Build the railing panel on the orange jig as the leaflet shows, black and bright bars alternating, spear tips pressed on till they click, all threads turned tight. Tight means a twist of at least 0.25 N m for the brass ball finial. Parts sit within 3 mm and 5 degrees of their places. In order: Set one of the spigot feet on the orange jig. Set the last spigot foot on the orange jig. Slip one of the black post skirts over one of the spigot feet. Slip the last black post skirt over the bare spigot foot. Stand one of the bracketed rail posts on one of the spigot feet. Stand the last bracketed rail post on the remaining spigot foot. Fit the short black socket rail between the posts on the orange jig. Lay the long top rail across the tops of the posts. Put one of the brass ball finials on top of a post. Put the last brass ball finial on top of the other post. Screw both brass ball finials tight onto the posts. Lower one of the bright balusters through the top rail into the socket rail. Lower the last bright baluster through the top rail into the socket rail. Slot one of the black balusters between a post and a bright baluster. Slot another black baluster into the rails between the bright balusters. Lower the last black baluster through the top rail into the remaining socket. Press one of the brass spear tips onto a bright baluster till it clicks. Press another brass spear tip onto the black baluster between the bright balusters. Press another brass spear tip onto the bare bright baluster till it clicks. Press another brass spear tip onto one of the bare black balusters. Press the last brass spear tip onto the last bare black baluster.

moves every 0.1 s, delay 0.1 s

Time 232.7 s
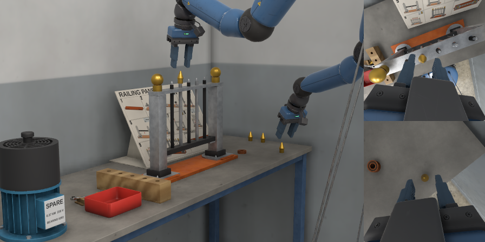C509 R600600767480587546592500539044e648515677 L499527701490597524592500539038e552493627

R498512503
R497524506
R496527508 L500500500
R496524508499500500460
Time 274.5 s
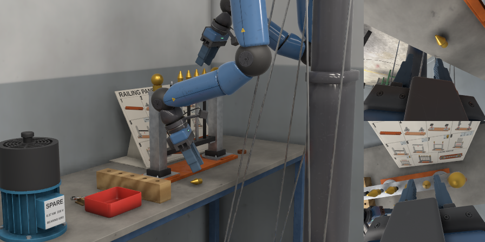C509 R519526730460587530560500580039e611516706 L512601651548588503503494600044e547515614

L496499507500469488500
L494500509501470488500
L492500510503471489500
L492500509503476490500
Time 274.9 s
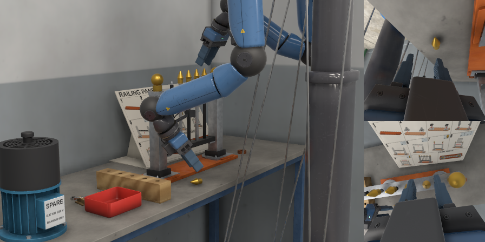C509 R519526730460587530560500580039e611516706 L510600654556577529456498590044e544516618

L492500508503482492500
L495500504502490496500
L499500501
hold
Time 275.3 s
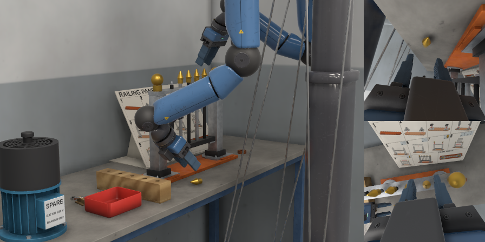C509 R519526730460587530560500580039e611516706 L508600657555571545437500577044e542516619

hold
L505511503
L509522507
L509524508
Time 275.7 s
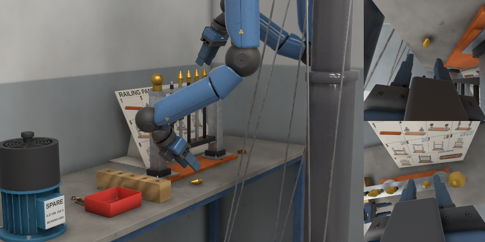C509 R519526730460587530560500580039e611516706 L509604658555571544437500578044e540516619

L508522507500500500460
L507518505500500500460
L505512504500500500460
hold
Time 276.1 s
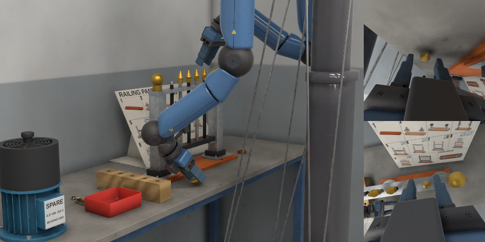C509 R519526730460587530560500580039e611516706 L512612661555571544437500578044e537516620

L500501500
L500500500500500501465
hold
L500500500500500500500
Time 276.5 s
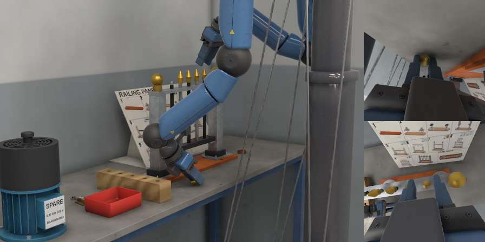C509 R519526730460587530560500580039e611516706 L513614661555571544437500578019e536516620

hold
hold
hold
L500486500
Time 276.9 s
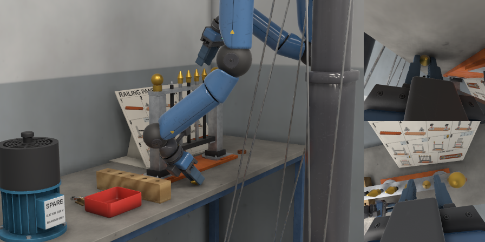C509 R519526730460587530560500580039e611516706 L513614661555571544437500578019e536516620

L500471500
L502464500500502502500
L504461502499505504500
L506456504499510510500
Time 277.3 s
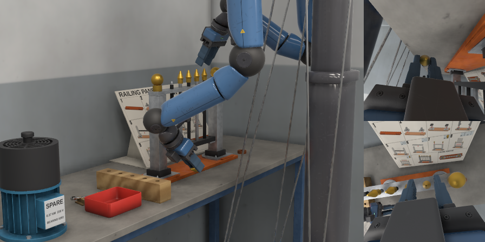C509 R519526730460587530560500580039e611516706 L513599661554574542440498580019e548515616

L508451506499516516500
L509449508501520519500
L507448509502522521500
L504447510504524522500
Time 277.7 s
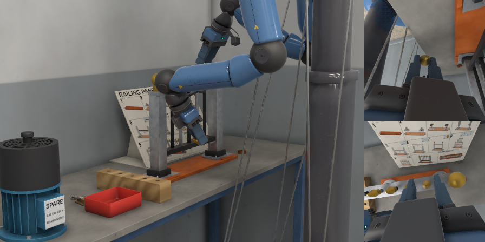C509 R519526730460587530560500580039e611516706 L517577665540587529467484593019e559512604

L500447512505525521500
L496448514505526521500
L491449516506527522500
L484451518505528524500
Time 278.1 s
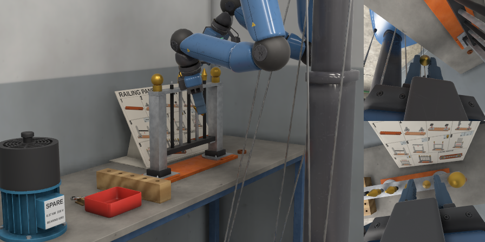C509 R519526730460587530560500580039e611516706 L516557669522594524507474596019e557511598

L477453520504527525500
L472459522504523527500
L470466524504518529500
L470475525505511531500
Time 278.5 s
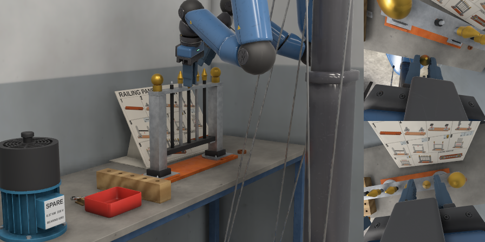C509 R519526730460587530560500580039e611516706 L503536680489595529555482582019e547514600

L471483524507505532500
L477491519507500529500
L484497514506497522500
L492500508504497512500
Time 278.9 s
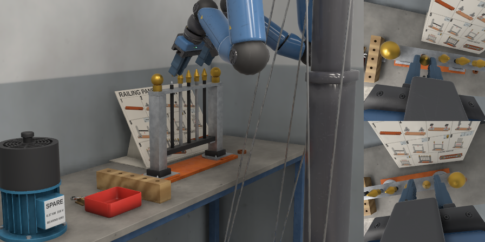C509 R519526730460587530560500580039e611516706 L494531688455581537561498579019e543513597

L498501503501499504500
hold
hold
hold
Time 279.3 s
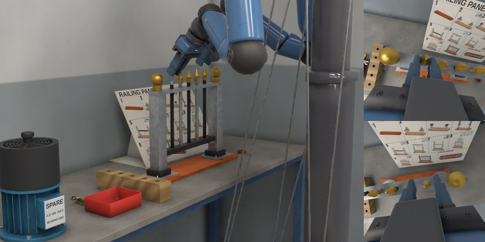C509 R519526730460587530560500580039e611516706 L493531690449577538560500580019e542513595

hold
L500506499
L500512499
L500513500
L500511500
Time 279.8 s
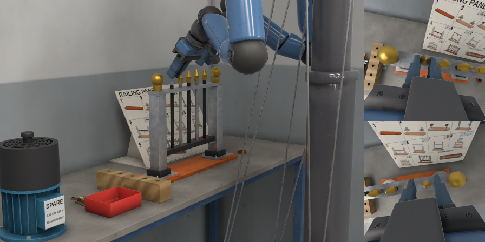C509 R519526730460587530560500580039e611516706 L493535690449577538560500580019e542512593

L500510500
L500511500
L500513500
L499515500
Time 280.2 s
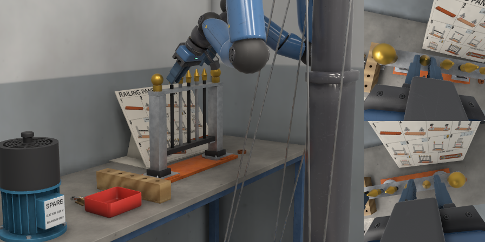C509 R519526730460587530560500580039e611515706 L493538690448576539560500580019e543512592

R499500501 L499512500
hold
hold
hold
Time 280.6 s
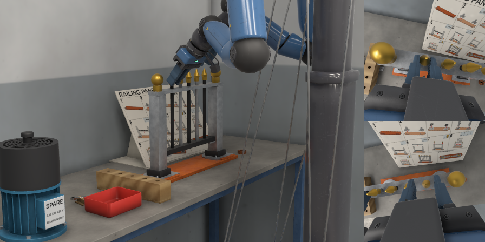C509 R519526730460587530560500580039e611516706 L492539690448575540560500580019e543511592

L500506499498500498519
L501502499
L500501499
hold
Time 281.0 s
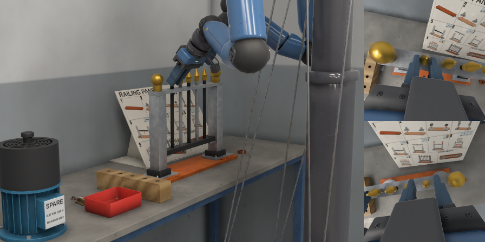C509 R519526730460587530560500580039e611516706 L493540690448576539560500580036e543512592

hold
hold
hold
hold
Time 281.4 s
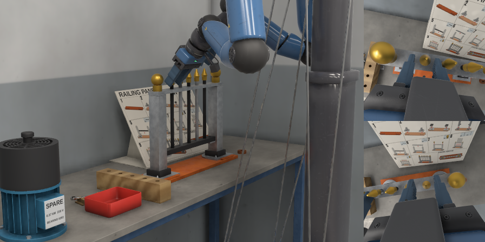C509 R519526730460587530560500580039e611516706 L493539690449577538560500580038e543512592

L500485500
L499471501500500500490
L495467503499501499500
L488469504498501497500
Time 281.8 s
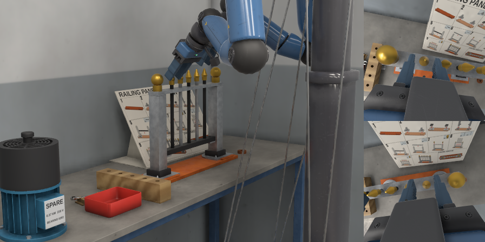C509 R519526730460587530560500580039e611516706 L492531690449577538560500580038e542513597

L472481505496501495500
L458495502494501493500
L454508489494495492500
L456517475494489492500
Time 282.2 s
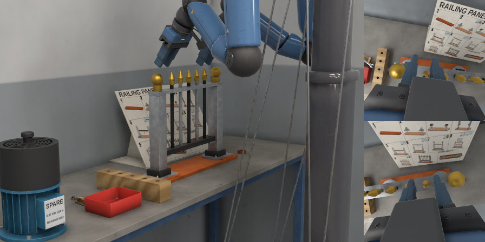C509 R519526730460587530560500580039e611516706 L478525691457584533561500579028e539516614

L462522465495485493500
L467523460497483494500
L471524457498481494500
L473525457498481494500
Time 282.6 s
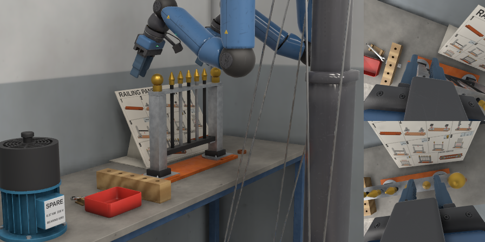C509 R519526730460587530560500580039e611516706 L461535676461590518541499591028e538516617

L475528458498481494500
L476531459498481493500
L478533460499481493500
L481536460499482493500
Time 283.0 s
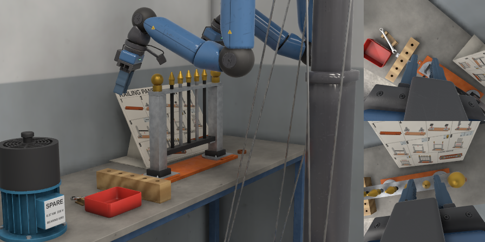C509 R519526730460587530560500580039e611516706 L450547658467594506514499599028e536516620

L484539462499483493500
L487541464500484493500
L489543466500485493500
L490544469500486492500
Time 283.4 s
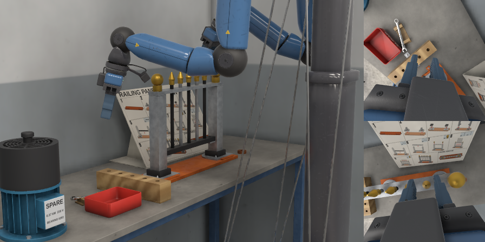C509 R519526730460587530560500580039e611516706 L443562643477597500492498600028e532516621

L492546471501486492500
L493547472502487493500
L495548473502488493500
L496546475502489493500
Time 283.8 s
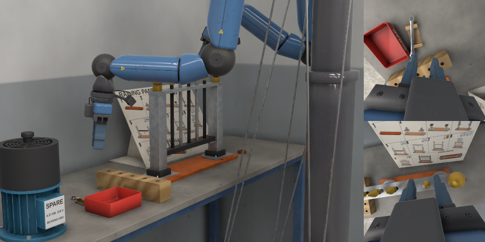C509 R519526730460587530560500580039e611516706 L438585628491600498469499595028e521515621

L498539480501492494500
L499530485501494495500
L500516493
L500504498
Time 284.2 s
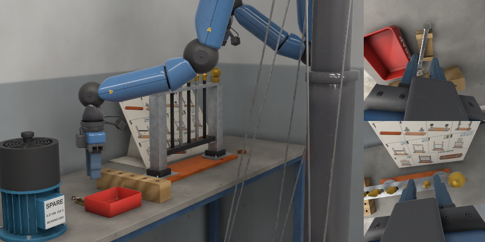C509 R519526730460587530560500580039e611516706 L437601620500600500458500591028e511513620

hold
hold
hold
L500512500
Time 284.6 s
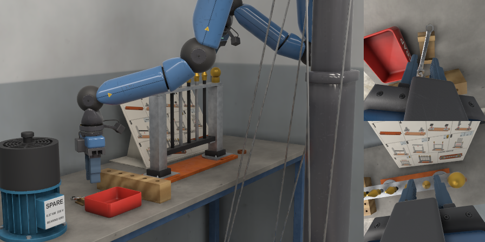C509 R519526730460587530560500580039e611516706 L437601620500600500458500591028e511513620

L500523500
L500524500
L500521500500500500472
L500516500
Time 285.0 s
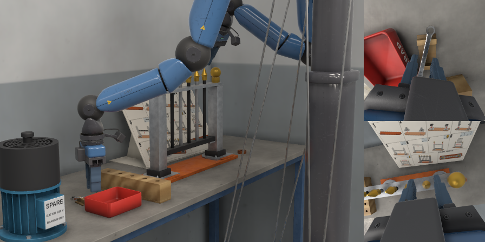C509 R519526730460587530560500580039e611516706 L437611620500600500458500591028e505511620

L501512500
L500506500
hold
hold
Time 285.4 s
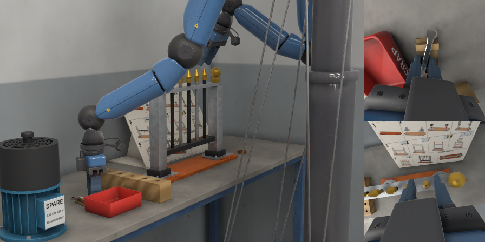C509 R519526730460587530560500580039e611516706 L437615620500600500458500591010e503510620

hold
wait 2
L500497501500498500500
L499495501500495500500
L498497502500487500500
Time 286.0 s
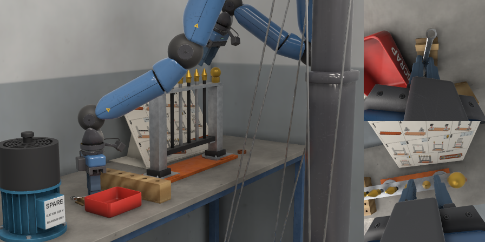C509 R519526730460587530560500580039e611516706 L437614620500600500456500590010e503511620

L498499503500480500500
L497500503500479500500
L497500502500482500500
L498502502500489500500
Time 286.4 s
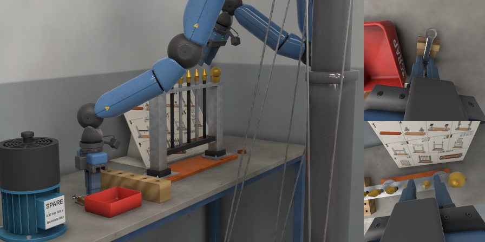C509 R519526730460587530560500580039e611516706 L436614621500600500433500574010e502510620

L499503501
L500502500500499500500
hold
hold
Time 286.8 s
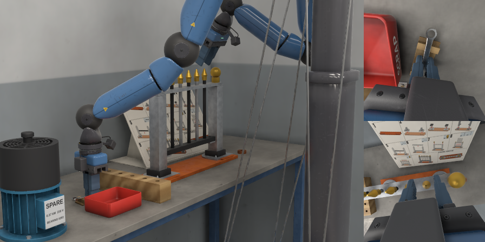C509 R519526730460587530560500580039e611516706 L435615622500600500428500569010e500509621

hold
L500500500500500500516
hold
hold
hold
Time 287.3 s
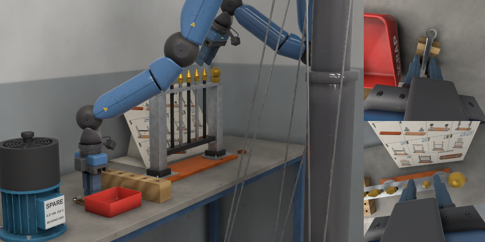C509 R519526730460587530560500580039e611516706 L435615622500600500428500569026e500509621

hold
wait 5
R500488500500500501540 L500486500
R500477500500500501540 L500472500
R501483500500500500540 L501465500
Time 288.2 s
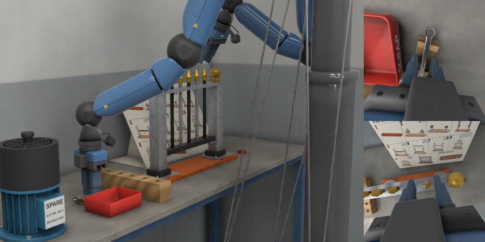C509 R519521730459586530560500580041e608516706 L435609622500600500428500569026e505511620

R501495500500500499540 L501463500500500500540
R500500500500500500539 L501463500500500500540
L500464500500500499540
L500472500500500499540
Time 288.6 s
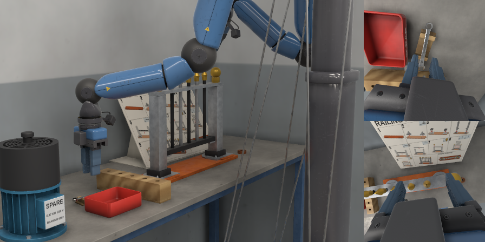C509 R519520730459586530560500580094e607516706 L435593622500600500428500569026e513514620

L500481500500500500540
L500490500500500500540
L500497500500500500540
L500500500500500500528
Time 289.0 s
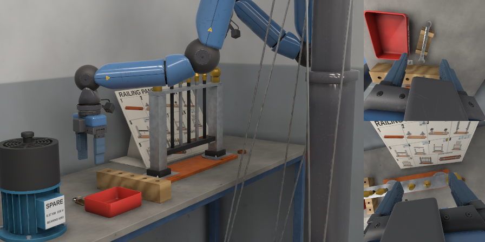C509 R519520730459586530560500580094e607516706 L435587622500600500428500569067e514514620

hold
hold
hold
hold
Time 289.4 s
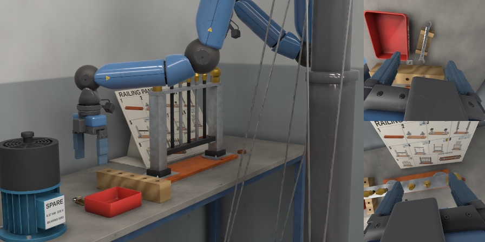C509 R519520730459586530560500580094e607516706 L435587622500600500428500569094e514514620

hold
hold
hold
hold
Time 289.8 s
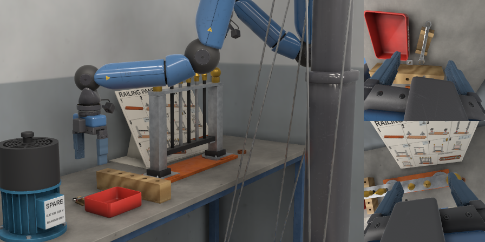C509 R519520730459586530560500580094e607516706 L435587622500600500428500569094e514514620

hold
hold
hold
hold
